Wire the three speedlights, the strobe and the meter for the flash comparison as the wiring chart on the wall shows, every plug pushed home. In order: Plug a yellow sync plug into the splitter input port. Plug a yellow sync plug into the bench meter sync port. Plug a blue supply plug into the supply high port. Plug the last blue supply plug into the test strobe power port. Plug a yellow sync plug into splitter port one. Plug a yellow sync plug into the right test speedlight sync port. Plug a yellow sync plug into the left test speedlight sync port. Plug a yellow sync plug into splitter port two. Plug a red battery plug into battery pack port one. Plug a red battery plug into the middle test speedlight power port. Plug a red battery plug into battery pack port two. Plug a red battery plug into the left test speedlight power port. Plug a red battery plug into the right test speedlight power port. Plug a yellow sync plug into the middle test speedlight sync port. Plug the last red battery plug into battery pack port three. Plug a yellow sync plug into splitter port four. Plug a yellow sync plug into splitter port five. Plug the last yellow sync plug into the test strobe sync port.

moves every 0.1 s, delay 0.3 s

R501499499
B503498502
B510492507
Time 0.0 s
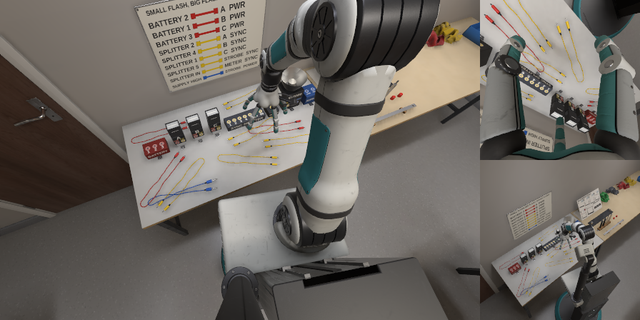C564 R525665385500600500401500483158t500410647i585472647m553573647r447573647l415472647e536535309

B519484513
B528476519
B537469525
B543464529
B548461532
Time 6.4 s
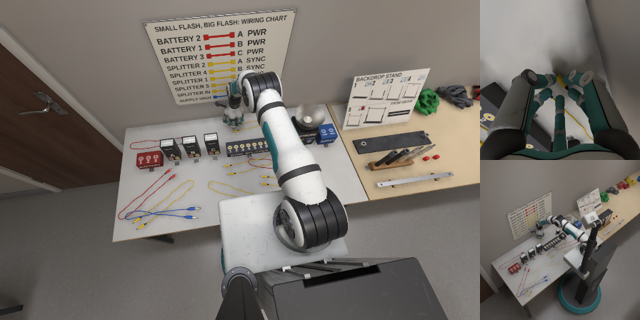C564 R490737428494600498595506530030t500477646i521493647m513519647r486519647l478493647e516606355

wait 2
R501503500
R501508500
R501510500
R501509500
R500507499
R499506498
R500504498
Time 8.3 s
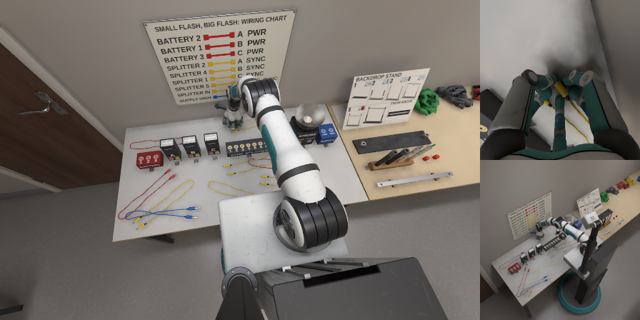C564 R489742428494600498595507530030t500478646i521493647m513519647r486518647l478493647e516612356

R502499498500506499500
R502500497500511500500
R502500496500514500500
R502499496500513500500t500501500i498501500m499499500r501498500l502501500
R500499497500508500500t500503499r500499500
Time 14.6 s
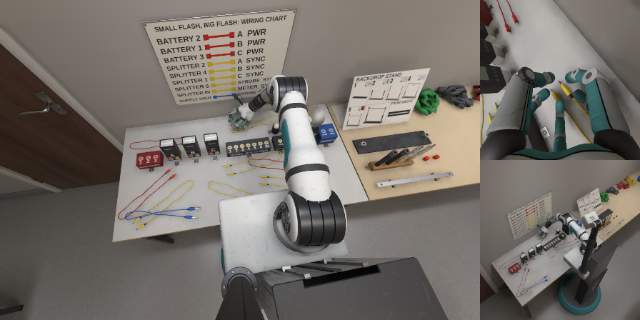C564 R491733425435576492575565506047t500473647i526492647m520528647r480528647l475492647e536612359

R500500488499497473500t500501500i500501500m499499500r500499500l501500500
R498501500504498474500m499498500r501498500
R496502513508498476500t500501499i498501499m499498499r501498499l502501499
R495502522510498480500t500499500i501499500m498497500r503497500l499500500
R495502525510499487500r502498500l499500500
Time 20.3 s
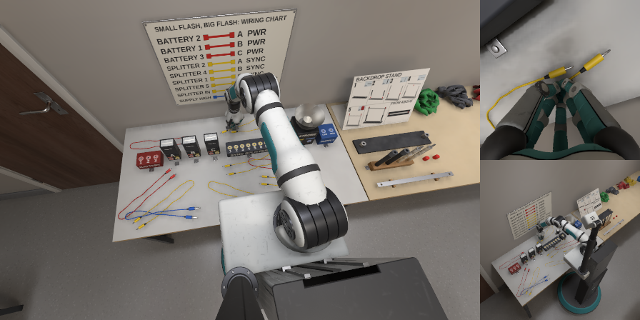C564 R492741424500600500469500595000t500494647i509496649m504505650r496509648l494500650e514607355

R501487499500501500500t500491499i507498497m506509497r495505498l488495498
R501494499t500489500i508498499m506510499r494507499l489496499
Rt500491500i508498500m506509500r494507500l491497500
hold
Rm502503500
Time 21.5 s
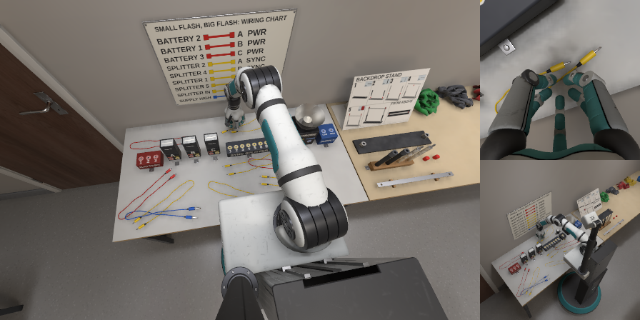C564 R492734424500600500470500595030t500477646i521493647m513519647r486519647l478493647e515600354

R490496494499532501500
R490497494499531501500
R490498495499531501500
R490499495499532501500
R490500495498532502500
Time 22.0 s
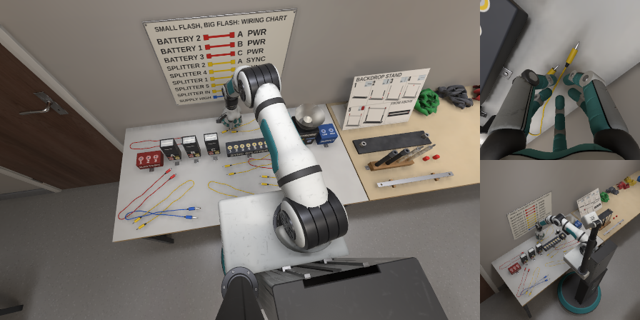C564 R488732422499600500514501599030t500477646i521493647m513519647r486519647l478493647e513598353

R490501494498532502500
R490503494498532501500
R490504495498531500500
R492505496498526500500
R495504496499519501500
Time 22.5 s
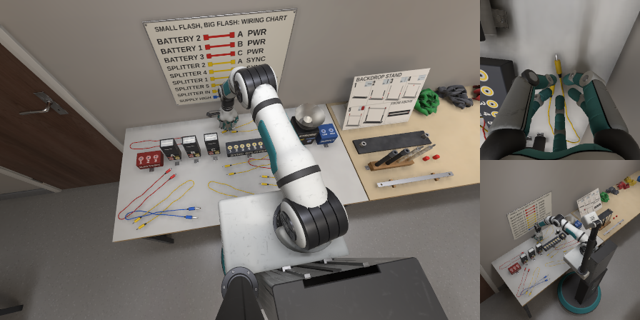C564 R482732420496600498562504578030t500477646i521493647m513519647r486519647l478493647e511598352

R498502498500511501500
hold
hold
hold
hold
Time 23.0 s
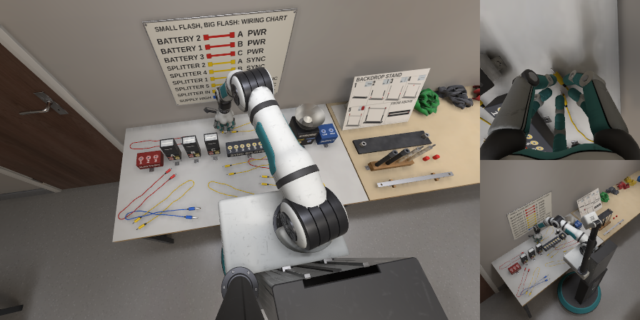C564 R478735418494600498591506541030t500477646i521493647m513519647r486519647l478493647e509600352

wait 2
R499506498500499500500
R498513496
R499514497
R500510498
R500507499
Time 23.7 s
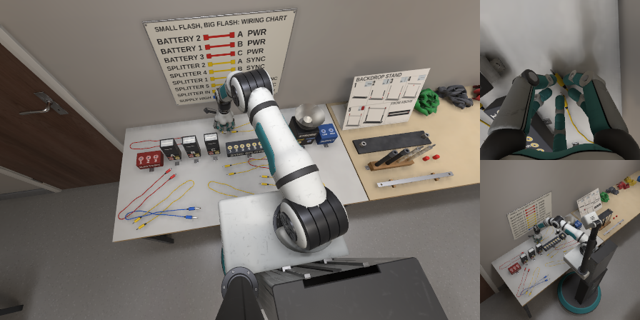C564 R477737418494600498591506541030t500477646i521493647m513519647r486519647l478493647e508601352

R500506498
R500503498500505500500
R501501497500511500500
R502500497500514500500
R502500497500514500500t500501501i498501500m499498500r501499500l502501500
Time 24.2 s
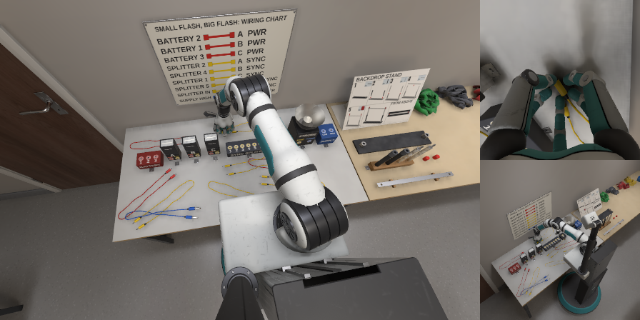C564 R476742417494600498591506541030t500477646i521493647m513519647r486519647l478493647e508606352

R501500498500509500500t500501500i498501499m499499499l502501499
R501500498500503501500i497501499m498498499r502498499l503501499
R502499498498500507500t500502499i497501499m498497499r502497499l503501499
R504498499497500515500
R505497500496500520500
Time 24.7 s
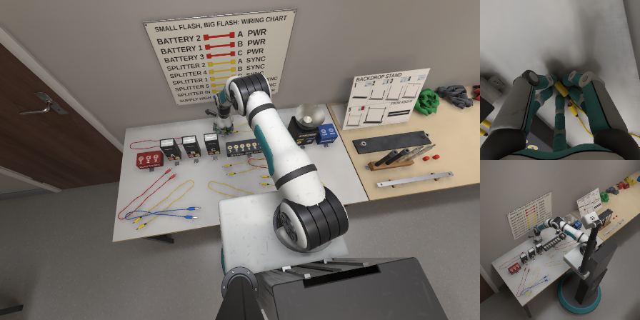C564 R476742416493600498597507522029t500478647i520494646m513519647r487518647l480493646e508605352

R506497500495500522500
R506497500495500524500
R505497501495500525500
R505498501495500524500
R505498501495500522500
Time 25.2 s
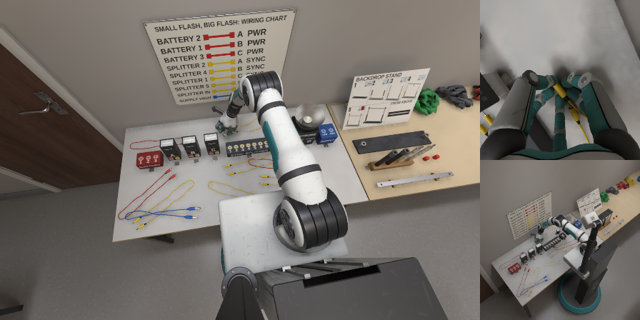C564 R477741416468595492592533520025t500479646i517495646m512516646r488516646l482494646e516606355

R504498500497500514500
hold
hold
hold
Rt500507497i491503495m493492495r506492495l509503495
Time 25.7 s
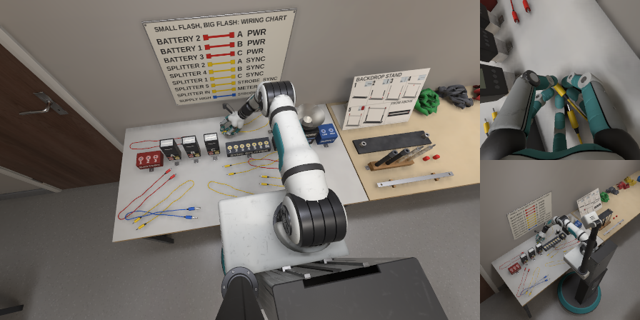C564 R478740416436575485573566516024t500480646i517495646m512516646r488516646l482494646e528616358

Rt500517490i477507485m485480485r514481485l523507485
Rt500525483i468510473m479472472r521472473l533511473
Rt500521484i470510473m480474472r520475473l531511472
Rt500519486m481475474r519477474
Rt500518487l529512473
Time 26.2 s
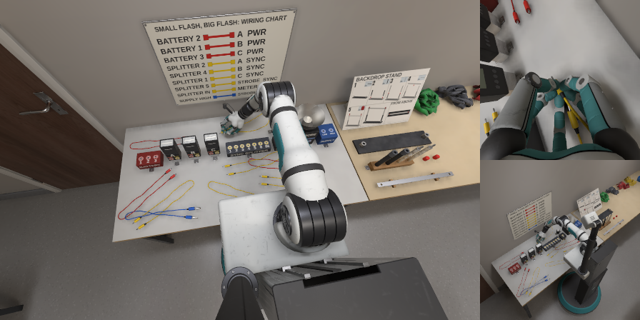C564 R478740416436575485573566516009t500488642i510496642m508510642r492509642l489496642e528616359

R501496499r520477475
R501489499
R501483500
R501481499
R501484499
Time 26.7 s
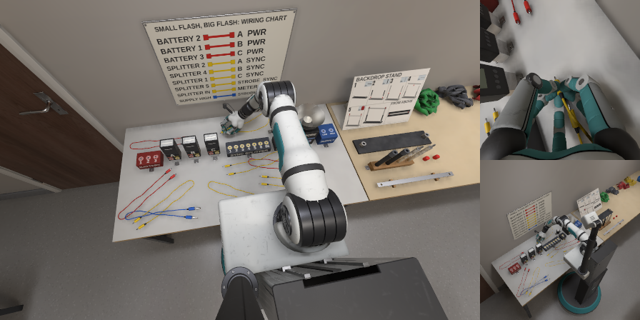C564 R478740416436575485573566516007t500489641i510497641m507509642r492508641l490496642e528616358

hold
hold
R500499499t500516488r521478474l528513473
hold
hold
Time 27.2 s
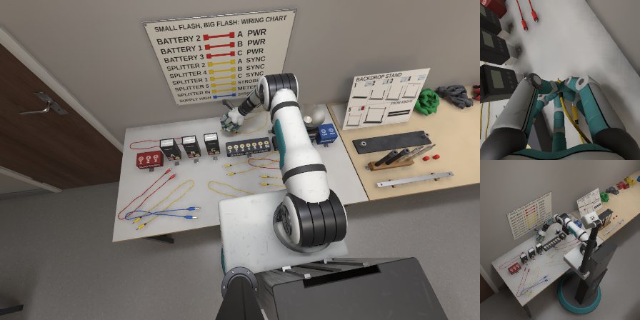C564 R478733416436575485573566516006t500490641i510497641m507509642r492508641l491496641e528609358

R505494498499501498500
R510489496498501494500
R523481491497503485500
R534476485495505478500t500515489m481476475
R543474481496506474500
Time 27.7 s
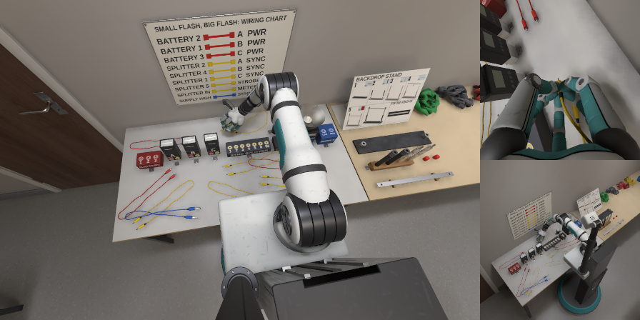C564 R479731416437576485575565515006t500490641i510497641m507509642r492508641l491496641e528608358

R547478479497507473500
R550481479499508473500t500518486m481475474r519476474l529510474
R551484479501509473500
R552488478503509475500
R553491477505509477500
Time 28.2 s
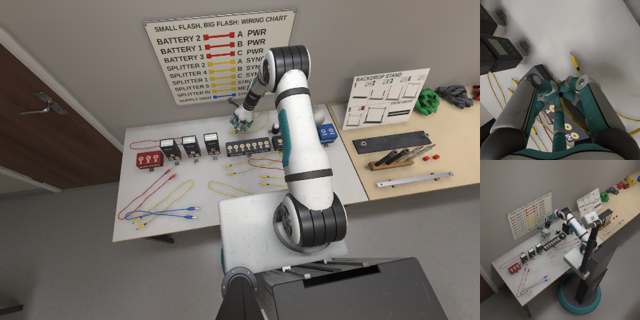C564 R500721408471595485595530502006t500490641i510497641m507509642r492508641l491496641e528585353

R554496477507509480500
R550502479507508484500
R536510484505505489500
R520516491503503493500
R508512496
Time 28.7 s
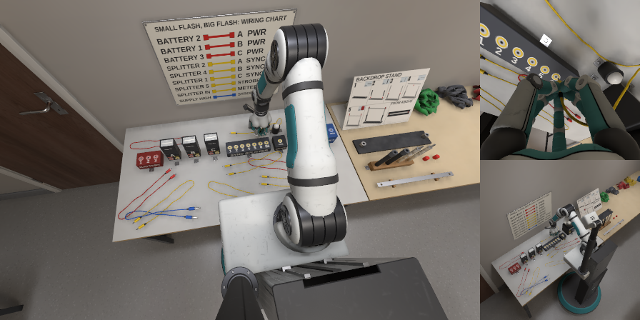C564 R529717397508600495599491486006t500490641i510497641m507509642r492507641l490496642e530569346

R503504498
hold
hold
hold
hold
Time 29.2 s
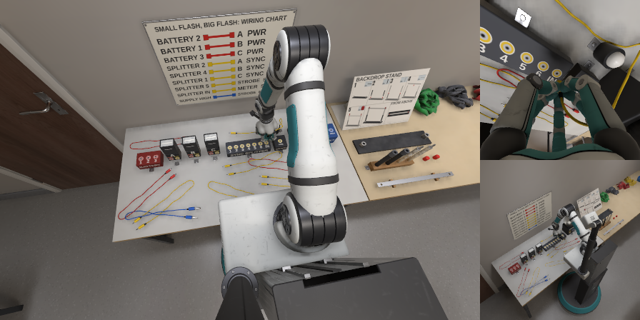C564 R536722394516599498597484482006t500490641i510497641m507509642r492507641l490496642e532570346

hold
R501505499
R501510498500500501500
R501510498
R501505500
R501504500
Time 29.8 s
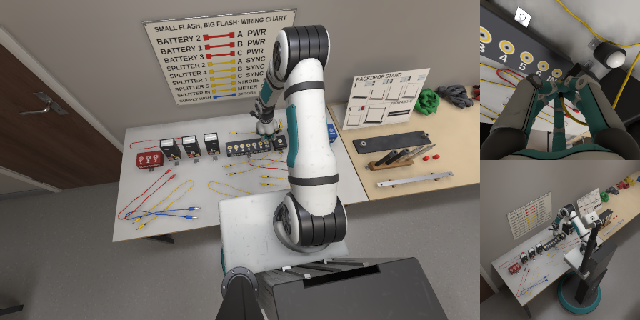C564 R536723394517599498597483482006t500490641i510497641m507509642r492507641l490496642e532571347

R501504499
R501504499
R501504499
hold
hold
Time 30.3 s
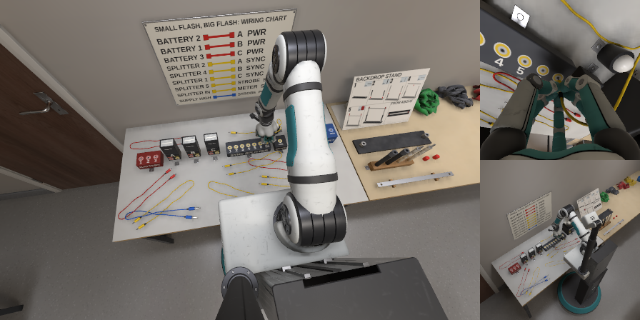C564 R536727393516599498597484482006t500490641i510497641m507509642r492507641l490496642e532574349

hold
R501504498
R501508498
R501510499
R501510499
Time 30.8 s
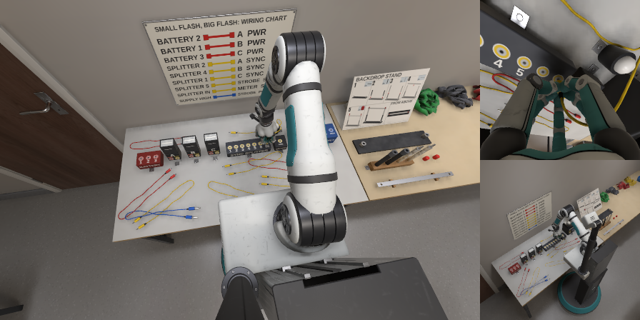C564 R536728394516599499597484482006t500490641i510497641m507509642r492507641l490496642e532574349

R501512498
R502511498
R502511498500500500500
hold
R502506498
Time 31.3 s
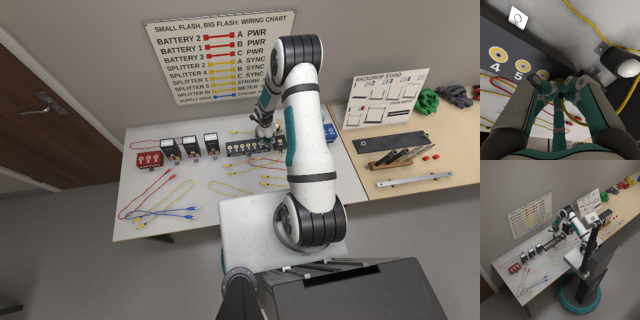C564 R536730394516599499597484481006t500490640i509497641m507509641r491507641l490496641e532577351

R502501498
R502498498
R502496498
hold
hold
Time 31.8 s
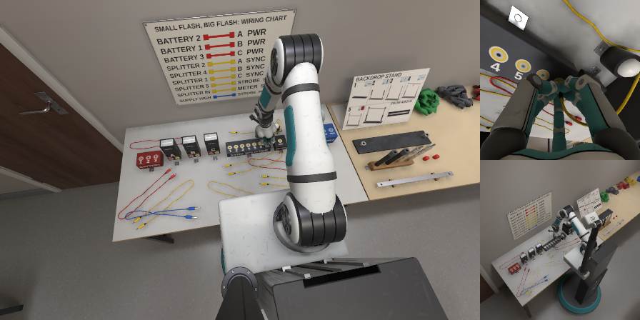C564 R536730394516599498597484481006t500490640i509497641m507509642r491507641l490496642e532576350

R501500499
R501503499t500516488i473509477m483477477r519479477l527510476
Rt500511493i480507485m487482484r515484484l521508484
R501502499t500506497i486505492m491488491r511490491l514505491
R502501499t500503499i491503495m494492494r508493494l510504494
R502500499t500501500i494502497m495495497r506496497l507503497
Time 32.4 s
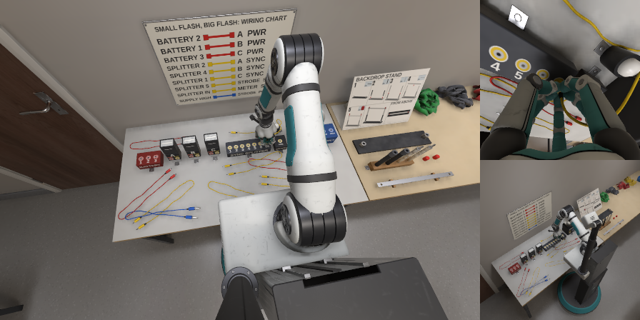C564 R536730394516599499597484481006t500490641i509497641m507509642r491507641l490496642e532576350

R501499498t500499501i497501499m497498499r504499499l504502499
R501497498t500498502i499501500m499500500r502501500l501502500
R502494499t500497502i500500501m499500500r501502501l500501500
R502490499i500500501m499501501l499501501
R501486499t500496501i502500501m501502501r499503501l497500501
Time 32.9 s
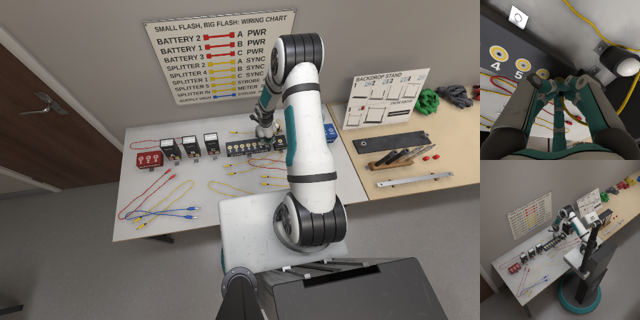C564 R536730394516599499597484481008t500488642i511496642m508509643r491508643l490495643e532576350

R501484499t500496501i504499501m503504502r498504502l496499501
R500484499t500492502i510497502m506508502r495508503l490497502
R500485499t500490502i512496502m507510502r493510502l488496502
R501490499t500491501i510497501m506509501l490497501
R501496500
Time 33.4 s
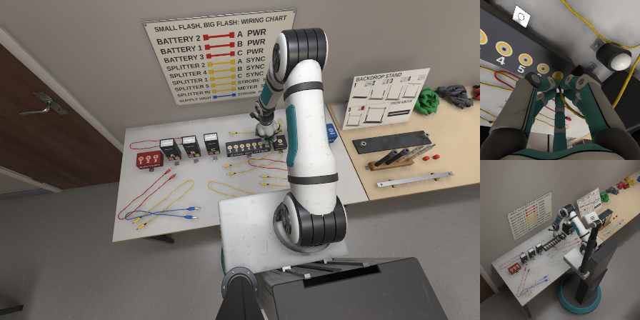C564 R536724393516599499597484482016t500483645i514495645m509512645r491512644l486495645e532572348

R501499500l497499500
Rr499501500
hold
R500498499
R497488500
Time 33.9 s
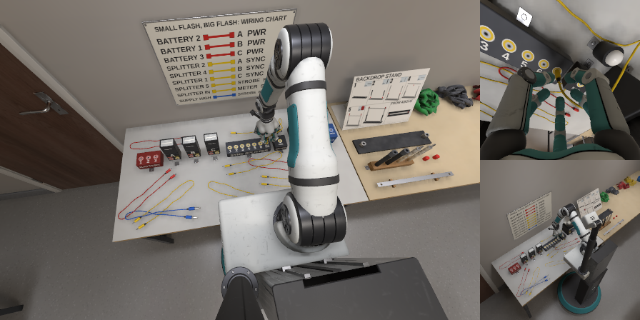C564 R536720393516599499597484481039t500472647i525491646m516522646r485522646l475492646e532569346

R493477501
R480473507501499502500
R466477514501497504500t500502500i499500500m499499500r500499500l501501500
R456493520500495506500t500505500i496501500m497496500r503496500l505502500
R451512524500494507500
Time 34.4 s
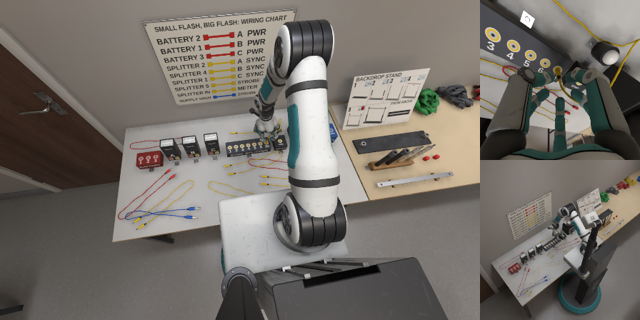C564 R535716394516599499597484482040t500472647i526491646m517523646r484522646l474491647e532565343

R451526525500495507500t500502499i498501499m499498499r501498499l502501499
R453530525500496507500t500505498i493503497m496494497r504494497l507502497
R457534523500496508500t500501500i500501500m500499500r500499500l501500500
R460537521501496508500t500503499i497501499m498497499r503497499l504501499
R470535516501497507500t500505498i494502497m496495497r504495497l507502497
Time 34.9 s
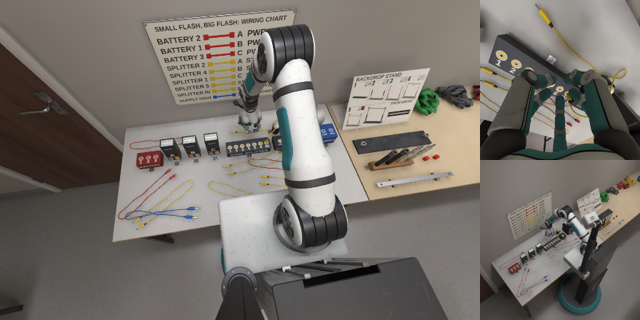C564 R512716405506600500599494489032t500476646i523492646m514520646r486519646l478493646e523571346

R480528511501498505500t500498501i501499501m501501501r499502501l498499501
R491516505
Rt500496502
hold
Ri501500501
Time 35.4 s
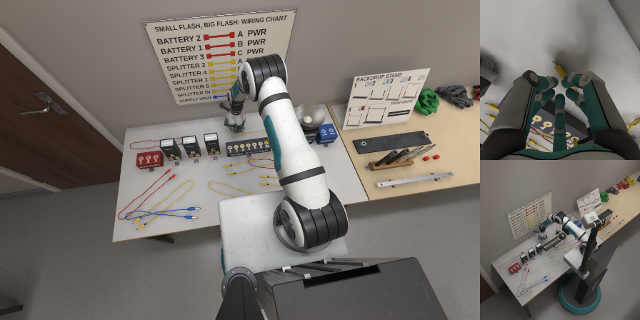C564 R492733415495600500600505495021t500481645i517494644m511515644r490514644l484495644e516592352

hold
hold
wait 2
R500502502500500501500
R498505504
R498508503
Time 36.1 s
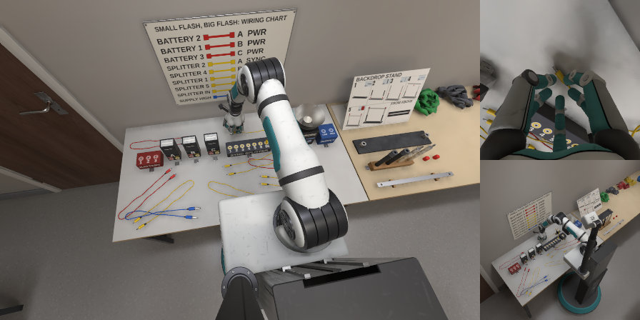C564 R492735415495600500600505495030t500477647i522493647m514518646r487518646l478493646e515594353

R499509502
R501509500
R501508500
R500507499
R499506499t500502500i498501500m499499500r501499500l501501500
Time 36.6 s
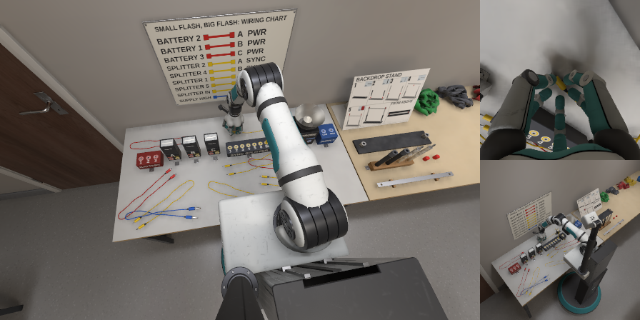C564 R491739417494600500600506495030t500477647i522493647m514518646r487518646l478493646e515598354

R499503499t500501500m499500500r500499500
R499501499500500502500t500502499i498501499m499499499r501499499l502501499
R501500498500500508500t500502499i498501498m499499499r501499499
R503499498501500515500i498500499
R506497499501500520500l501500500
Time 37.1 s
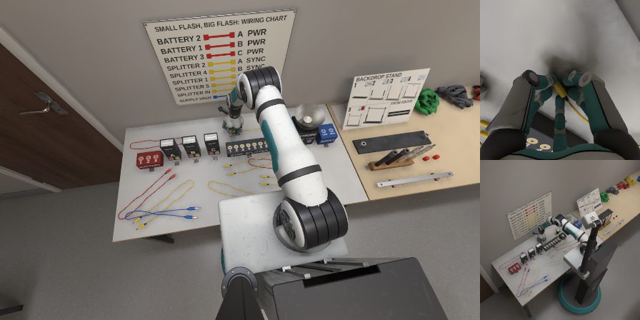C564 R490742417493600500600507495028t500478646i520494647m513518646r487518646l479493646e514601354

R506497499501500522500
R505497499501500524500
R505498500501500525500
R506498500501500524500
R505498499501500523500
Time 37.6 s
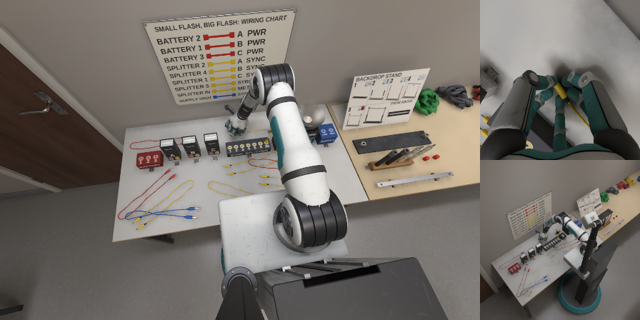C564 R490742416468595501594532496025t500480646i518494646m512517645r488517645l480494646e523600356

R503498499501500515500
R502499500501501506500
hold
R501499499500500501500
hold
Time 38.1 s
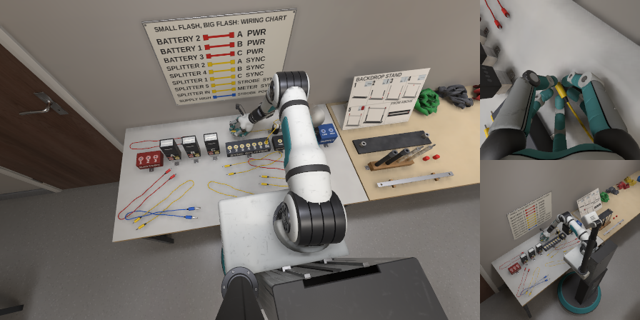C564 R491740417434575503575566496025t500480646i518494646m512516645r488517645l481494646e536607359

hold
R500499499t500502499i497501498m498497499r502497499l503501498
Rt500511494i485505491m490487492r510487492l516505491
Rt500518490i476508484m484479484r515479484l525508484
Rt500515491r515482485
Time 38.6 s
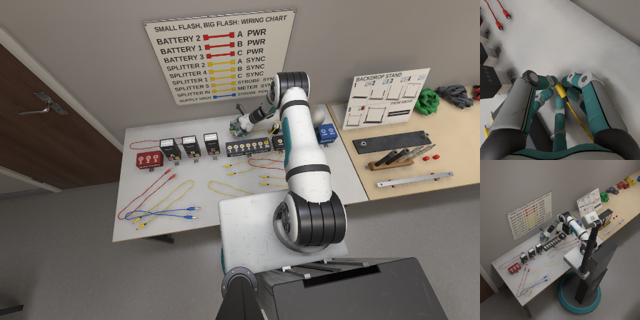C564 R491740417433575503574567496025t500480646i518494646m512516645r488517645l481494646e536608359

Rm485485486
Ri483506488m485484486r515485486l517506488
R501498499t500511493i482506487m484484485r516484485l518507487
R501492499t500512492i481507486m484483483r516483483l519507485
R501485499t500513492i480507485m483483483r517483483l520507485
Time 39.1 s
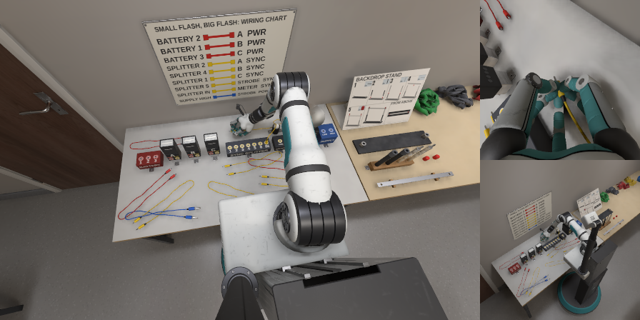C564 R491740417433575503574567496010t500488641i509496641m510509642r490509642l490496641e536608359

R501482499t500513491i480507484m483482481r518482481l521508483
R500482500t500513491i478507483m482481481
R500488499i478508482m481481480r519481480l522509482
Rt500514490i477508481m481480479r520480479l523509481
Rt500515490i476508480m480479478r520480478l524509480
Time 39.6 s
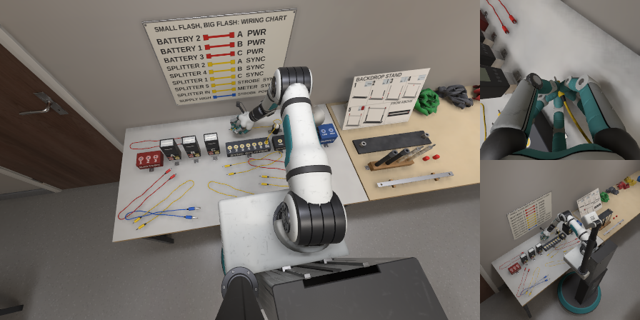C564 R491736417433575503574567496009t500489641i509497641m510509642r490509642l490496641e536603359

Rt500515489i475508479m480479476r521479477l524510479
R501498499t500515489i474508478m479478475r521479476l525510478
R502488500499499498500t500516488i474509477m478478474r522478475l526511477
R504475500497498496500i473509476m478477474r522478474l526511476
R512461502496499492500m478477473
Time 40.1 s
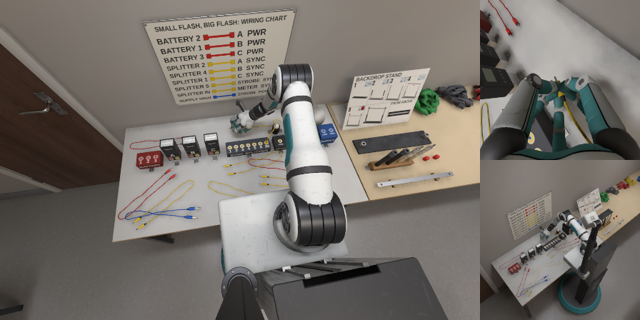C564 R491733417433575503574567496008t500490641i509497641m509509642r490509642l490496641e536601358

R522453503494500489500
R535456506494502487500
R546467507493505485500r523478473l526511475
R553478507493507484500
R556485505493508483500
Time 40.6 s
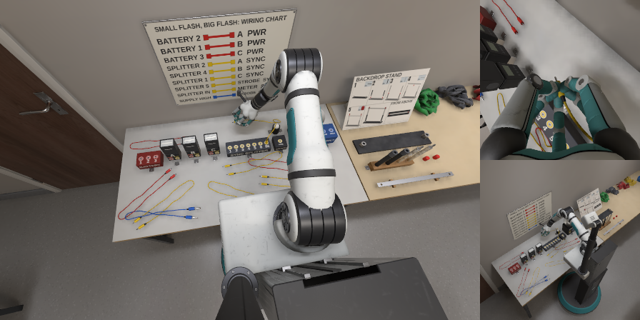C564 R498716418444583497582556493008t500490641i509497641m509509642r490509642l491497641e537588355

R554492492492508482500
R548496478490507481500
R535498461488505480500
R523499450487502479500
R514499443487499478500m477477473r524478473l526512476
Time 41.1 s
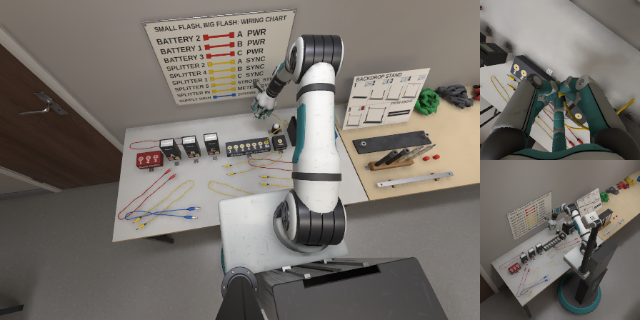C564 R526708417469595491593528475008t500490641i509497641m509509642r491509642l491497641e543577351

R511500442488498478500
R517503447490498477500
R526507456492499476500
R536511481498501477500t500518486i472509475m479475473r521475473l528509475
R540514508504502478500
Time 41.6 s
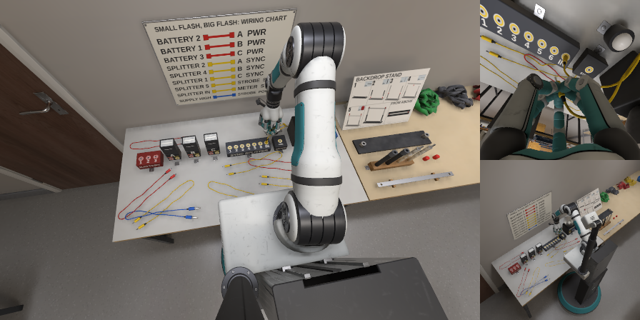C564 R537708393502596473595490472008t500490641i509497641m509509642r491509642l491497641e538568346

R529519530508500479500
R513524539510496480500
R502528529509495485500
R499528512505496490500
R500519502
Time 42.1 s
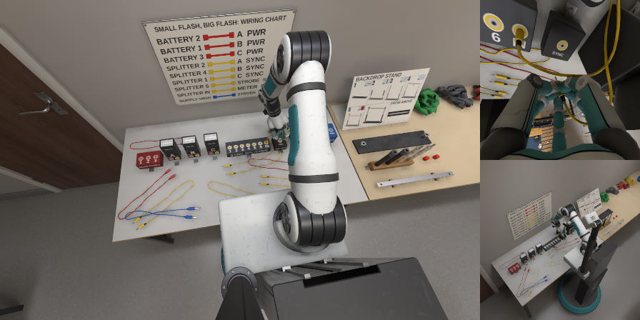C564 R554715391542587474582451469008t500490641i509497641m509508642r490508642l491496641e534574349

hold
hold
hold
hold
hold
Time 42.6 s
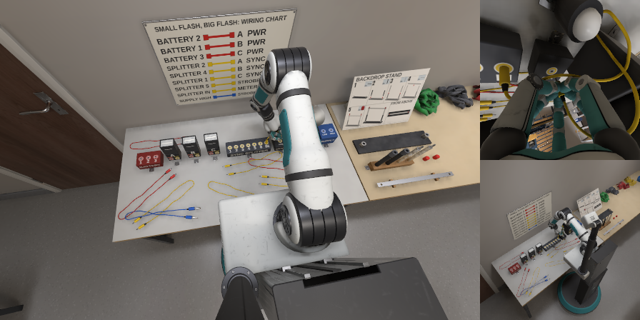C564 R555724397553582481577443470007t500490641i509497641m509508642r490508642l491496641e530587354

hold
R501503499501500503500
R501506498502500506500
R501506498502500505500
R501504499
R501504500
R501504500
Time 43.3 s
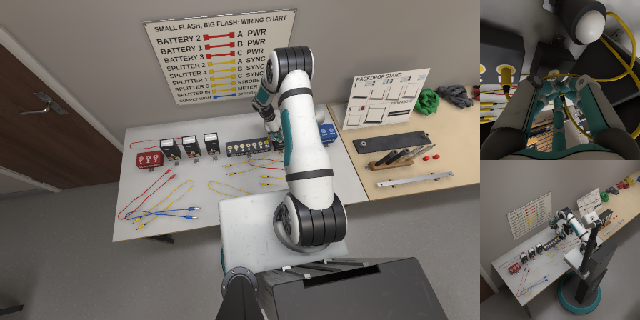C564 R555726397550585482579447469007t500490641i509497641m509508642r490508642l491496641e531586354

R501504499
R501504499
hold
hold
hold
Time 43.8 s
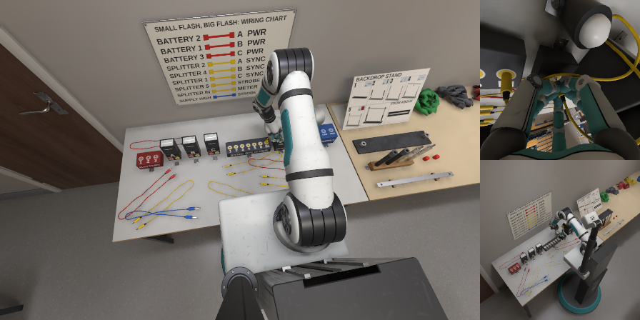C564 R555728397548586483580449469007t500490641i509497641m509508642r490508642l491496641e531587354

R501505499
R501508499
R501510499
R501510499
R502512499
R502512499
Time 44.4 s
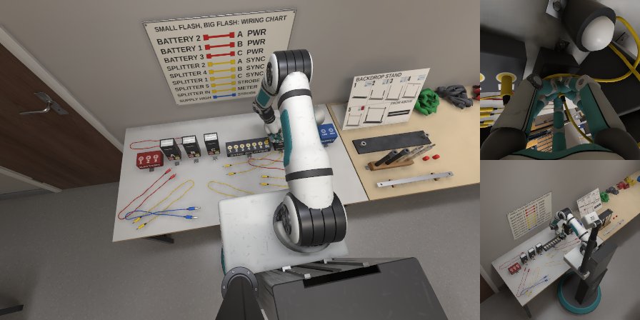C564 R555730397548586483580449469007t500491641i509497641m509509642r490508642l491496641e531589355

R502511499
R502510499
R502505499
R502500499
R502497499
